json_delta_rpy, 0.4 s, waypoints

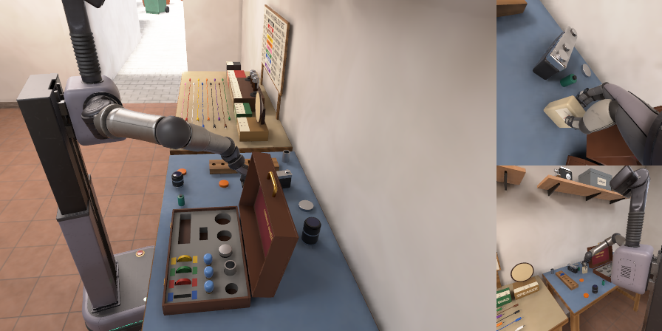R 526 -275 63, -6 -10 -99, 88 -47 0, 19, tips 13 24 104, 20 55 105, 6 56 105, -8 34 49. Base. Camera 153 -1141 803, 32 77 -56, 93 -36 4

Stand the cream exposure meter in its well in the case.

{"arm": {"position": {"x": -2.4, "y": 3.9, "z": 31.1}, "rotation": {"roll": 1.0, "pitch": -0.2, "yaw": 0.0}, "grip": 0.05, "thumb": {"thumb_x": 2.0, "thumb_y": 21.4, "thumb_z": -7.6}, "index": {"index_x": -1.4, "index_y": -10.7, "index_z": -2.9}, "middle": {"middle_x": -1.0, "middle_y": -9.6, "middle_z": -3.6}, "ring": {"ring_x": 0.0, "ring_y": 1.0, "ring_z": -1.6}}, "base": {"forward": 0.1, "left": -0.1, "turn_left": 0.0}}
